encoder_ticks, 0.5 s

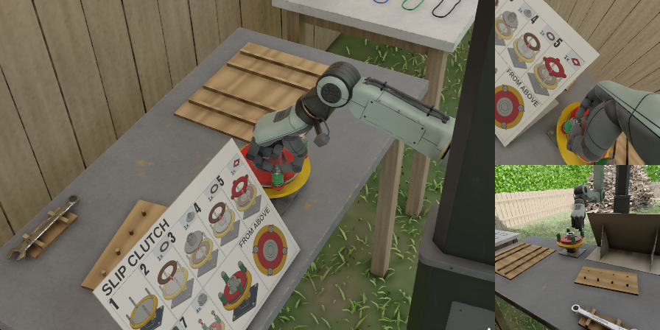R joints -82 -4 109 9 -69 -14, 99 467 142, 0 0 -100, -10 100 0, 7, tips 22 35 129, 24 71 131, 8 52 89, -13 48 79. Torso joints 833. Base. Camera -866 82 1149, 66 31 -69, 37 -93 -6
1117,2003,3290,2148,1263,1883,7,22,35,129,24,71,131,8,52,89,-13,48,79,833,0,0,2048

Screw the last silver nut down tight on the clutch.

1056,1990,3301,1990,1270,2144,0,24,52,123,27,56,124,8,52,83,-13,49,74,833,0,0,2048
